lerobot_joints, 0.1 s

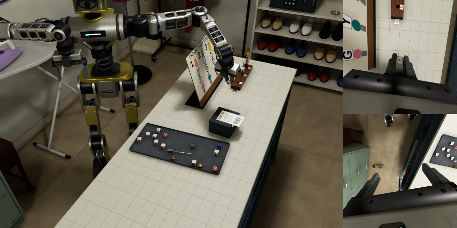R joints 118 29 -95 110 -64 90 -100, 357 -69 332, 0 0 -100, 0 100 0, 110. L joints 77 102 -88 89 -103 93 129, 223 646 170, -27 22 -94, 63 78 0, 17. Torso joints 473. Base. Camera 1580 311 1113, -77 2 -64, 6 100 -4
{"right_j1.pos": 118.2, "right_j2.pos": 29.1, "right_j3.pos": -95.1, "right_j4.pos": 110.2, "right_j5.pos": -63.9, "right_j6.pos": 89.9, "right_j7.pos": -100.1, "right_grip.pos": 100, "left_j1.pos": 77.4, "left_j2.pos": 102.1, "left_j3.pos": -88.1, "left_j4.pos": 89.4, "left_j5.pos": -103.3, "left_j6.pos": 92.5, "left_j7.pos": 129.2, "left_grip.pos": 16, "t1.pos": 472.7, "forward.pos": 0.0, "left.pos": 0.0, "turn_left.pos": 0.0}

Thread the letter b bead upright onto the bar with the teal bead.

{"right_j1.pos": 118.1, "right_j2.pos": 29.1, "right_j3.pos": -95.2, "right_j4.pos": 110.3, "right_j5.pos": -64.1, "right_j6.pos": 89.7, "right_j7.pos": -100.0, "right_grip.pos": 100, "left_j1.pos": 78.1, "left_j2.pos": 107.8, "left_j3.pos": -91.0, "left_j4.pos": 88.4, "left_j5.pos": -103.9, "left_j6.pos": 90.3, "left_j7.pos": 125.2, "left_grip.pos": 10, "t1.pos": 474.0, "forward.pos": 0.0, "left.pos": 0.0, "turn_left.pos": 0.0}
